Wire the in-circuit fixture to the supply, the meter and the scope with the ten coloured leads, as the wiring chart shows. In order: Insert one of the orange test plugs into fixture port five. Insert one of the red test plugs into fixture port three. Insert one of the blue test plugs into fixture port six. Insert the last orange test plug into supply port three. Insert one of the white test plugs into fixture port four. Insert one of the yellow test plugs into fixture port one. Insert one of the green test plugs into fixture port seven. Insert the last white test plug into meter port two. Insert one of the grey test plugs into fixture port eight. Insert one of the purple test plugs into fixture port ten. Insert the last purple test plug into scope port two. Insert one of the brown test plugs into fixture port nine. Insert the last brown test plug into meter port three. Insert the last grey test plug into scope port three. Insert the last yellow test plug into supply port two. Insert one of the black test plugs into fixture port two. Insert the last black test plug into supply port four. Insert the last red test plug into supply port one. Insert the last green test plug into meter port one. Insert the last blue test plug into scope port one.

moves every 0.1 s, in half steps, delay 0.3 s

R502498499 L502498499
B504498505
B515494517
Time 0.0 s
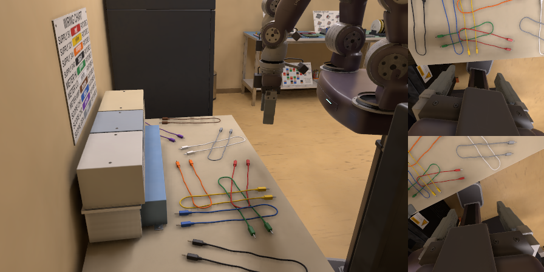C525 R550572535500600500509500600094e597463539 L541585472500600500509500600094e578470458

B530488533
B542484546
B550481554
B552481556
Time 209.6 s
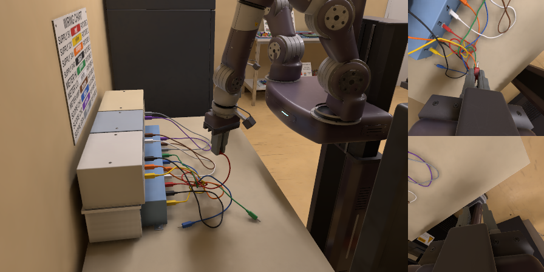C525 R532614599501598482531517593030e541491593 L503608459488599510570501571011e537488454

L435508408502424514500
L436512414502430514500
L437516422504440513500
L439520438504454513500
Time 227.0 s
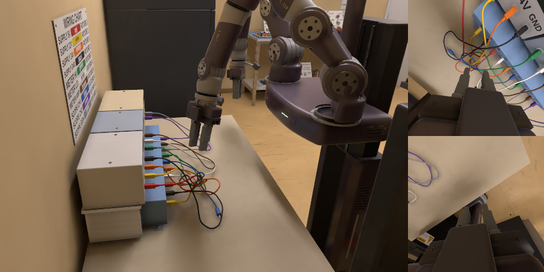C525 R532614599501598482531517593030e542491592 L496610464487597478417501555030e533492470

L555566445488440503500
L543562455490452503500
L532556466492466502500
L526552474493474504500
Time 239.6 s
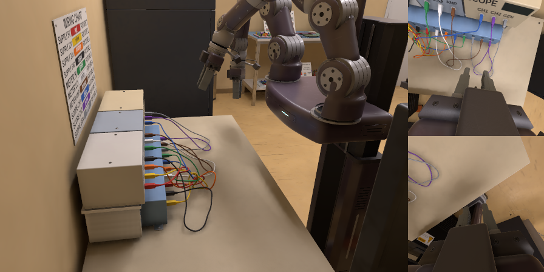C525 R532614599501598482531517593030e541490593 L491583537461592493482500598030e552495496

hold
hold
hold
hold
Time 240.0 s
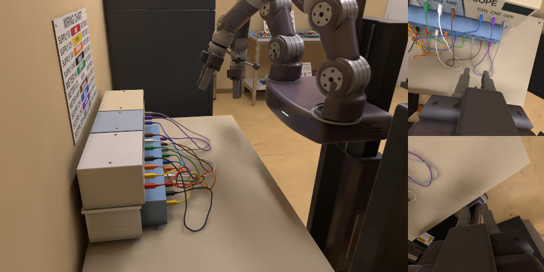C525 R532614599501598482531517593030e541490593 L491583537461592493482500598030e552495496

hold
hold
hold
hold
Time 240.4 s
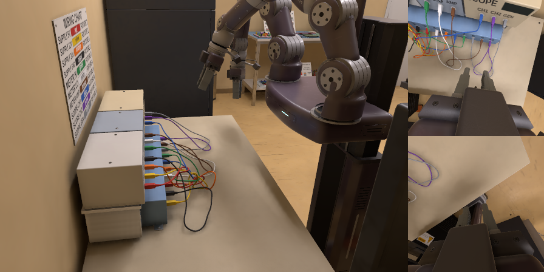C525 R532614599501598482531517593030e541490593 L491583537461592493482500598030e552495496

done
